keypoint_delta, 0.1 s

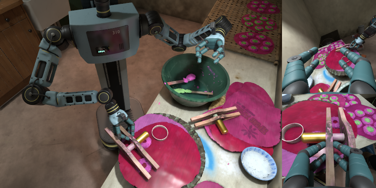R -66 789 384, 47 69 -55, -74 -3 -67, 13, tips 19 -13 131, 19 16 131, -19 17 131, -19 -12 131. L 280 497 601, -48 18 -86, -77 38 51, 53, tips 19 35 131, 19 -34 131, -19 -34 131, -19 35 131. Camera 917, 0 78 63, 100 1 0

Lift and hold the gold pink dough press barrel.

R501474500492498491511499508t500537473i500450454m500450454r500547453 L492500475503522510486518507t500499500i500499499m500499499r500500499
